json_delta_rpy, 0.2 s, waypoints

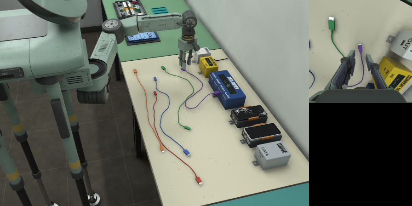R 718 293 54, 0 0 -100, 94 34 0, 30. Base. Camera 225 -994 972, 18 73 -66, 97 -24 0

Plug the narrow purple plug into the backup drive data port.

{"arm": {"position": {"x": 0.1, "y": 0.5, "z": -12.0}, "rotation": {"roll": 0.0, "pitch": 0.0, "yaw": 3.3}, "grip": 0.16}}
